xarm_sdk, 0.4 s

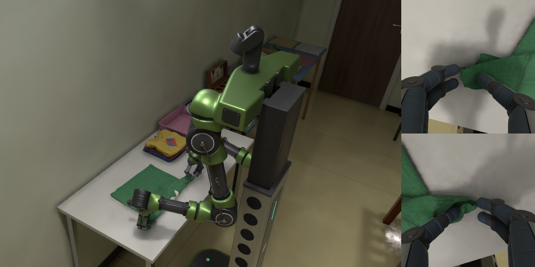R 322 -176 32, 5 0 -100, -35 -94 -2, 25, tips 0 -22 145, 12 20 147, -12 21 146. L 324 248 33, 5 0 -100, 28 -96 1, 26, tips 0 22 145, 12 -21 146, -12 -21 146. Base. Camera -401 1190 1328, 38 -74 -55, -86 -50 8
right.set_servo_cartesian([321.6, -175.9, 31.6, -178.8, -2.7, -20.3])
right.set_gripper_position(168)
right.move_thumb(0.0, -21.5, 145.3)
right.move_index(11.5, 20.4, 146.6)
right.move_middle(-11.5, 20.6, 146.3)
left.set_servo_cartesian([323.6, 248.0, 33.0, 179.2, -3.0, 16.2])
left.set_gripper_position(173)
left.move_thumb(0.0, 22.0, 145.3)
left.move_index(11.5, -20.8, 146.2)
left.move_middle(-11.5, -20.6, 146.4)
base.move(0.0, 0.0, 0.0)

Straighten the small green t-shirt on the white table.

right.set_servo_cartesian([323.3, -180.0, 54.0, -179.2, -2.1, -21.3])
right.set_gripper_position(271)
right.move_thumb(0.0, -29.5, 145.3)
right.move_index(11.5, 28.4, 146.6)
right.move_middle(-11.5, 27.6, 146.3)
left.set_servo_cartesian([324.3, 251.6, 55.2, 179.2, -2.2, 17.3])
left.set_gripper_position(267)
left.move_thumb(0.0, 29.0, 145.3)
left.move_index(11.5, -27.8, 146.2)
left.move_middle(-11.5, -27.6, 146.4)
base.move(0.0, 0.1, 0.0)
